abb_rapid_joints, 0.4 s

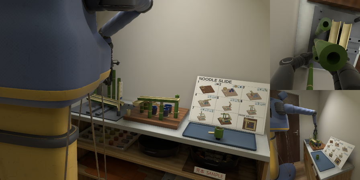R joints 95 0 -123 66 -65 18 -18, 877 77 962, -4 -5 -100, -100 8 4, 10, tips 0 -16 175, 15 16 177, -15 16 177. Torso joints 869. Base. Camera -751 -500 1341, 94 22 -24, 23 -97 3
MoveAbsJ [95.1,0.1,-122.9,65.9,-65.2,18.3,-17.9], vmax, fine, tool0;
g_MoveTo 9.8;
Set_thumb [0.0,-16.0,175.1];
Set_index [15.2,16.0,176.9];
Set_middle [-15.2,16.5,177.0];
Set_torso [868.8];
Set_base [0.0,0.0,0.0];

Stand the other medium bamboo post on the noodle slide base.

MoveAbsJ [97.5,0.7,-121.6,67.4,-67.2,19.4,-17.7], vmax, fine, tool0;
g_MoveTo 0.0;
Set_thumb [0.0,-3.0,170.2];
Set_index [15.2,6.0,173.9];
Set_middle [-15.2,5.4,173.3];
